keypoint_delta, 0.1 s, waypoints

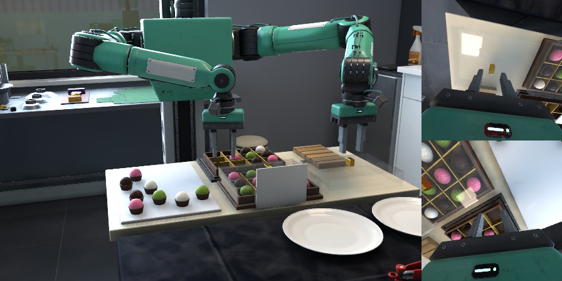R 30 366 1150, 1 100 1, -100 1 10, 39. L 377 351 1124, 0 100 0, -97 0 -25, 40. Base. Camera 1205, -1 28 96, 100 2 0

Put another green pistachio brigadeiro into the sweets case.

R479499431497500498497499498 L500499500 B500500500
